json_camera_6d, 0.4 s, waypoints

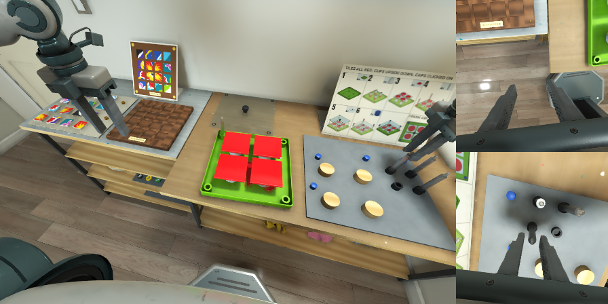R 631 4 603, 0 65 76, -17 75 -64, 30. L -319 -63 483, 0 64 77, 99 13 -11, 60. Base. Camera 586, 0 -64 -76
{"right": {"position": [0.631, 0.004, 0.603], "rotation": [0.985, 0.133, -0.112, -0.174, 0.752, -0.635], "gripper": 0.030}, "left": {"position": [-0.319, -0.063, 0.483], "rotation": [0.172, -0.754, 0.634, 0.985, 0.130, -0.113], "gripper": 0.060}, "base": [0.000, 0.000, 0.000]}

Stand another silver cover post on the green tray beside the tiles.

{"right": {"position": [0.632, 0.026, 0.628], "rotation": [0.985, 0.134, -0.110, -0.173, 0.753, -0.634], "gripper": 0.030}, "left": {"position": [-0.319, -0.063, 0.483], "rotation": [0.172, -0.754, 0.634, 0.985, 0.130, -0.112], "gripper": 0.060}, "base": [0.000, 0.000, 0.000]}
